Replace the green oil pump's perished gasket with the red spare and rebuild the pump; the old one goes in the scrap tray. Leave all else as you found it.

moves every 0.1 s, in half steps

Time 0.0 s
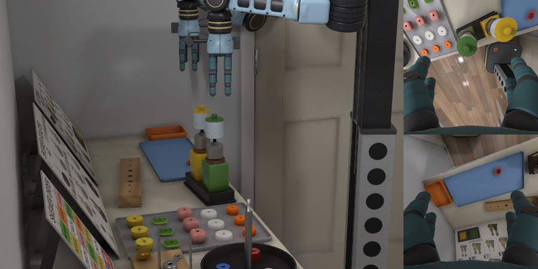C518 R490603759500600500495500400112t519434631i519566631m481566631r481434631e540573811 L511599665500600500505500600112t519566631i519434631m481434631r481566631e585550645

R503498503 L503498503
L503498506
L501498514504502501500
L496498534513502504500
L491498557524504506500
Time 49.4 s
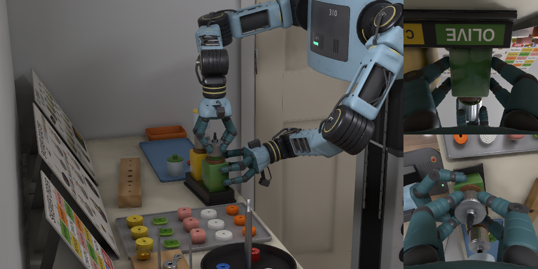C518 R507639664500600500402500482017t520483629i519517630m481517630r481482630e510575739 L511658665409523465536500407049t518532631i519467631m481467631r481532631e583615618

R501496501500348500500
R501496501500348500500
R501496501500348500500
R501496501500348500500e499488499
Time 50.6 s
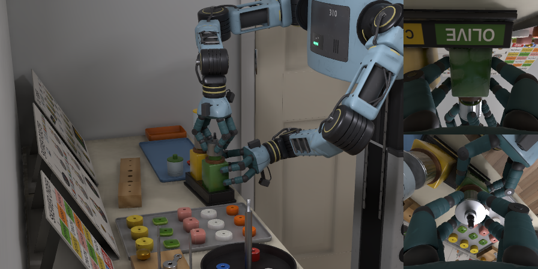C518 R507639664500600500588500453017t520483629i519517630m481517630r481482630e509571739 L511658665409523465536500407049t518532631i519467631m481467631r481532631e583615618

R501496501500472500500
hold
Rt498523488i501462474m501462475r501538475
hold
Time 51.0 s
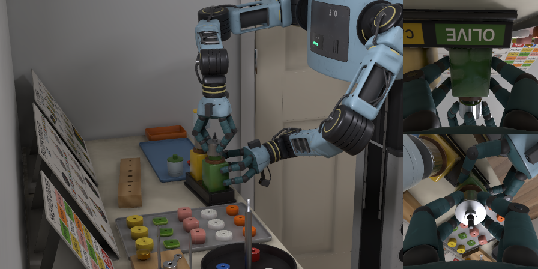C518 R507639664500600500593500464017t520483629i519517630m481517630r481482630e509571739 L511658665409523465536500407049t518532631i519467631m481467631r481532631e583615618

Rt499518492i501469482m501470483r501531483
Rt500506498i500489496m500489496r500511496
R501496501500504500500t500499500i500501500m500501500r500499500
R501496501500508500500t500497500i500503500m500503500r500497500
R501496501500518500500t500496500i500504500m500504500r500496500
R501498501500552500500t499492501i500507500m500507500r500493500
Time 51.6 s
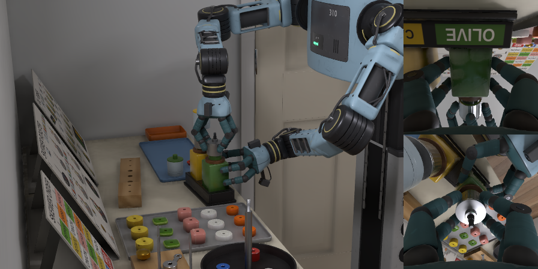C518 R507638664500600500592500461025t520480629i519521630m481521630r481478630e509571739 L511658665409523465536500407049t518532631i519467631m481467631r481532631e583615618

R501498501500592500500t499492502i500508501m500508501r500493501
R501500501500626500500t499495502i500507501m500505501r500495501e501506499
R501500501500642500500i500503501r500498501
R501500501500650500500
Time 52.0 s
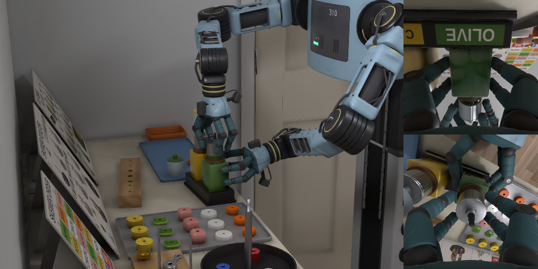C518 R507638664500600500558500419040t519472631i519528631m481528631r481472631e510572739 L511658665409523465536500407049t518532631i519467631m481467631r481532631e583615618

R503500503500652500500i500499500e500502500
R503498503500652500500
R501498501500652500500
R501498501500652500500
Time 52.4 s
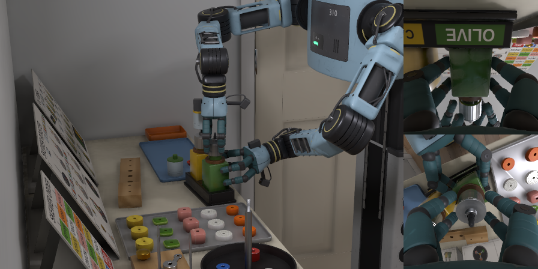C518 R507638664500600500482500402039t519472631i519528631m481528631r481472631e510572739 L511658665409523465536500407049t518532631i519467631m481467631r481532631e583615618

R503500500500652500500
R503500500500652500500e501506499
R501500501500652500500
R501498501500652500500
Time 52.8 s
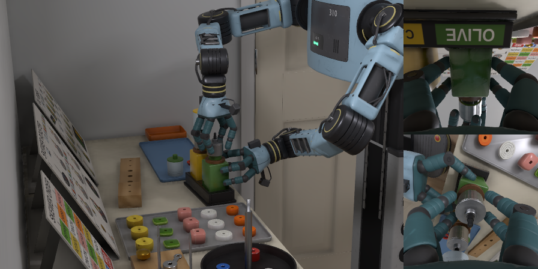C518 R507638664500600500416500445039t519472631i519528631m481528631r481472631e510574739 L511658665409523465536500407049t518532631i519467631m481467631r481532631e583615618

R501498501500652500500
R501498501499652501500
R501498501499652501500e501508501
R503500503499652501500
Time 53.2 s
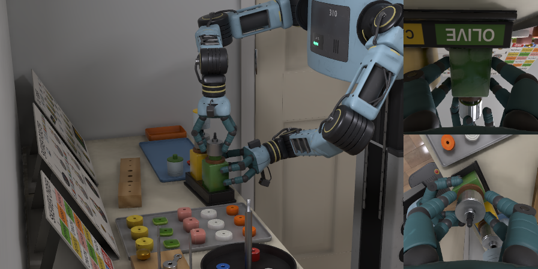C518 R507638664500600500402500522039t519472631i519528631m481528631r481472631e510576740 L511658665409523465536500407049t518532631i519467631m481467631r481532631e583615618

R503500503500652500500
R504500501500652500500
R501500501500644500500e503510497
R503498500500606500500
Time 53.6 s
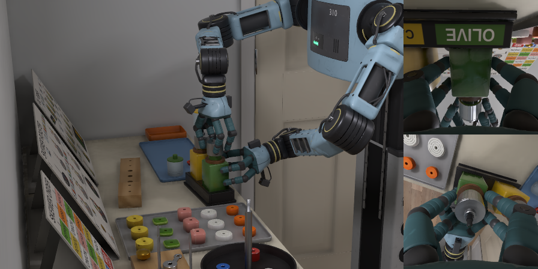C518 R507638664500600500448500585039t519472631i519528631m481528631r481472631e511578740 L511658665409523465536500407049t518532631i519467631m481467631r481532631e583615618

R501498501500564500500
hold
hold
hold
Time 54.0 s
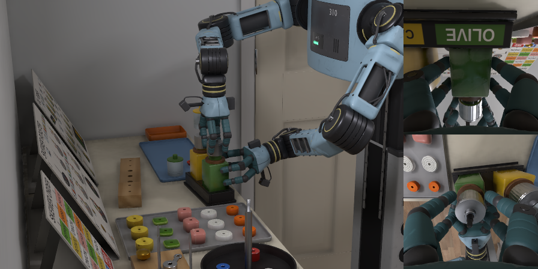C518 R507638664500600500473500596039t519472631i519528631m481528631r481472631e511578740 L511658665409523465536500407049t518532631i519467631m481467631r481532631e583615618

hold
R503500500500498500500t500507500i500494500m500494500r500506500
R503500500500494500500t500512500i500487500m500488500r500512500
R503500500500492500500t500509500i500491500m500491500r500509500
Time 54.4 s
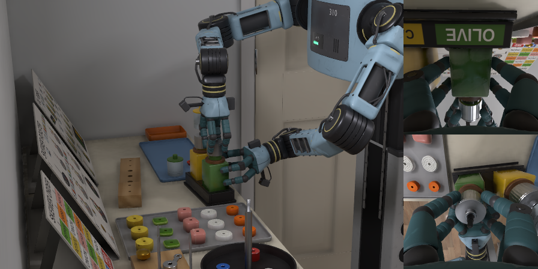C518 R507638664500600500472500596024t519480632i519521632m481521631r481479631e511578740 L511658665409523465536500407049t518532631i519467631m481467631r481532631e583615618

R503498500500482500500t500508497i500487496m500487496r500513496
R501498501500450500500t500516492i500475488m500475488r500525488
R501498501500410500500t500525486i500463477m500463478r500536478
R501498501499378501500t499522490i500467481m500467482r500533482e497488497
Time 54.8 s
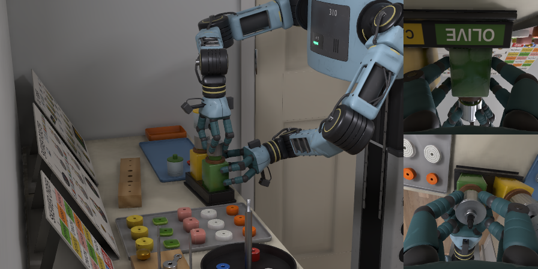C518 R507639664500600500446500584018t520484629i519518630m481518630r481482630e511578740 L511658665409523465536500407049t518532631i519467631m481467631r481532631e583615618

R501496501499362501500t499521490i500466480m500467481r500534481
R501496501499356501500t499523488i500463476m500464477r500537477
R501496501500354500500t499525486i500460473m500461474r500539473
R501496501500354500500e497484497
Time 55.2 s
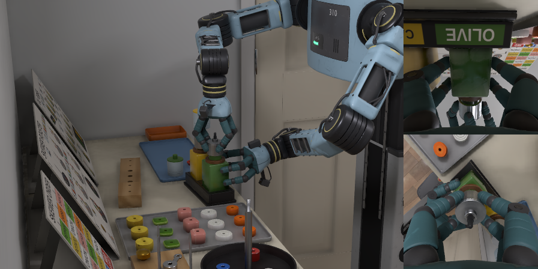C518 R507639664500600500403500525017t520484629i519517630m481517630r481483630e510576740 L511658665409523465536500407049t518532631i519467631m481467631r481532631e583615618

R501496501500354500500m500462475r500539474
R501496501500354500500
R501496501500354500500
R501496501500354500500
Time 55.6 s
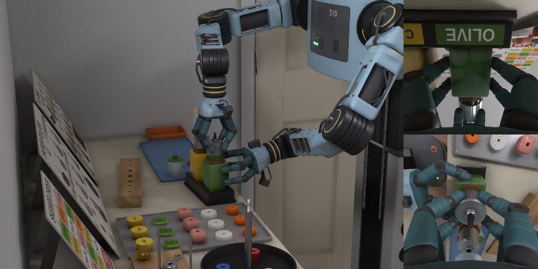C518 R507639664500600500409500459017t520484629i519517630m481517630r481483630e510574739 L511658665409523465536500407049t518532631i519467631m481467631r481532631e583615618

R501496501500354500500e499488499
R501496501500354500500
R501496501500354500500
R501496501501354499500
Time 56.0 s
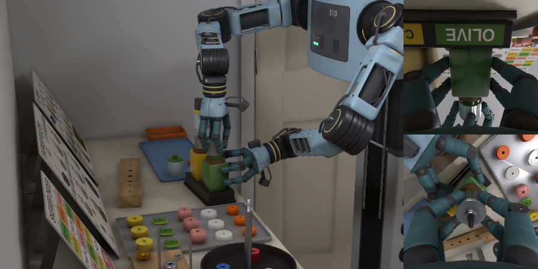C518 R507639664499600500464500407017t520484629i519517630m481517630r481483630e510573739 L511658665409523465536500407049t518532631i519467631m481467631r481532631e583615618

R501496501501354499500
R501496501500354500500e500492494
R503496500500360500500t498524488
R503496500500396500500
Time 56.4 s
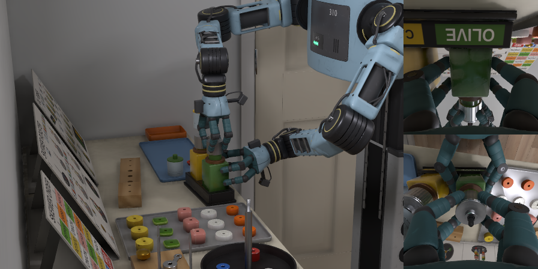C518 R507638663500600500546500411017t520484629i519517630m481517630r481483630e510572739 L511658665409523465536500407049t518532631i519467631m481467631r481532631e583615618

R501494501500438500500
R501490501
R501488501
Rt498519492i501466480m501467482r501533481
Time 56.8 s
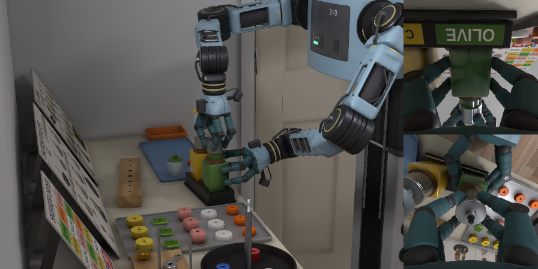C518 R507637663500600500562500421017t520484629i519517630m481517630r481483630e509571739 L511658665409523465536500407049t518532631i519467631m481467631r481532631e583615618

Rt498516493i501471484m501472485r501529484
Ri501470484m501472486r501529485
Ri501470484m501472485r501529485
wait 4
R503500503
hold
hold
R501500501 Li499540483m499540483r499461484
Rt499516493i501470483m501472485r501529484 Li499540483m499540483r499461484
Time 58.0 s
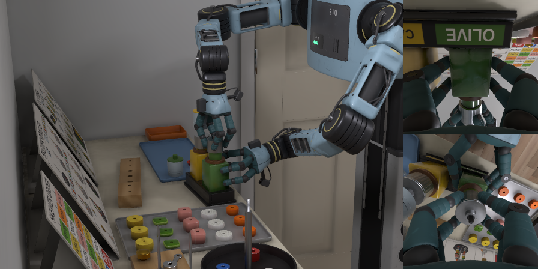C518 R507637664500600500562500421018t519483629i519518630m481518630r481482630e509571739 L511658665409523465536500407049t518532631i519467631m481467631r481532631e583615618

Ri501470483m501472485r501529484 Li499540483m499540483r499461484
Ri501470483m501472485r501529484 Li499540483m499540483r499461484
R501496501i501470484m501472485r501529484 Lt500481496i499531490m499531490r499469491
R501486501i501470484m501472485r501529484 Lt500493499i500511498m500511498r500489498
R501474501i501470483m501472485r501529484 Lt500501500i500499500m500499500r500501500
R503458500i501470483m501472485r501529484 Lt500503500i500497500m500497500r500503500
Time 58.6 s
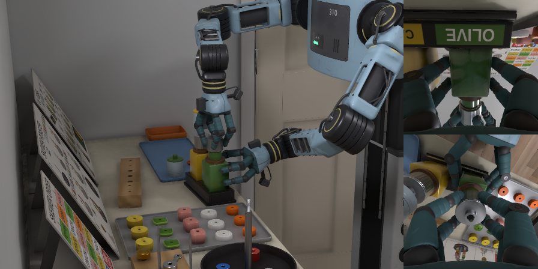C518 R507635664500600500562500421018t520483629i519517630m481518630r481482630e509570740 L511658665409523465536500407052t518534631i519466631m481466631r481534631e583615618

R503446500i501470483m501472485r501529484 Lt500505500i500496500m500496500r500505500
R501430501i501470483m501472485r501529484 Lt500508500i500493500m500493500r500508500
R503416503i501470483m501472485r501529484e497458497 L501498501t500506500r500506500
R500400506t498516494i501471484m501472485r501529484e497450503 Lt500503500i500497500m500497500e500498503
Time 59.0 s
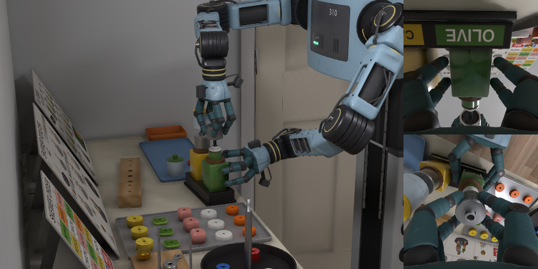C518 R507628663500600500562500421018t520483629i519517630m481517630r481482630e509566740 L511658665409523465536500407064t518540631i519461631m481461631r481540631e583615618

R499394513t498518493i501469482m501470484r501531483e497446506 Lr500501500
R489402533t498520491i501465478m501466480r501535479
R479420555t499523488i501462474m501463476r501538475
R466446583t499525487i501461473m501461474r501540473
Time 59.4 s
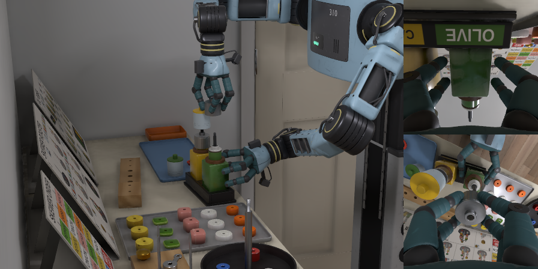C518 R505611667500600499562500421017t519484629i519517630m481517630r481482630e508559744 L511658665409523465536500407067t518542631i519459631m481459631r481541631e583615618

R456470609i501461473m501462475r501540473
R450486628t498524488i501461473m501462475r501540473
R447496636i501461473m501462475r501540473e503500623
R447500639503500500500i501461473m501462475r501540473 L504500501
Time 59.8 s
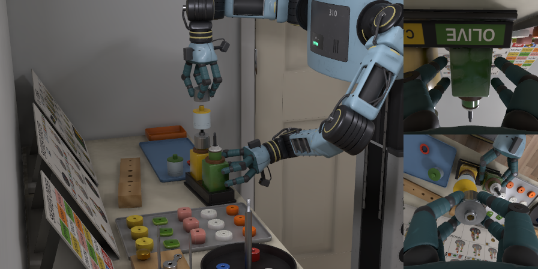C518 R498607684500600499562499421017t520484629i519517630m481517630r481482630e507558760 L511657665409523465536500407067t518542631i519459631m481459631r481541631e583615618

R446500641i501461473m502462475r501540473 L504500501
R446500641i501461473m502462475r502540473
R444500639i502461473m502462475r502540473 L507498501
R444500639i502461473m502462475r502540473 L517494505
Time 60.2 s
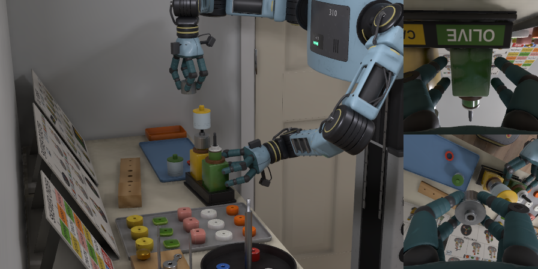C518 R489607705500600499562500421017t520484629i519517630m481517630r481482630e510559779 L511658665409523465536500407067t518542631i519459631m481459631r481541631e583615618

R444500639i502461473m502462475r502540473e542500593 L530488512
R446500638i502461473m502462475r502540473 L540474515503498491500
R448502635i502461473m502462475r502540473 L545460517506498484500
R455516622i502461473m502462475r502540473 L537448513512494470500
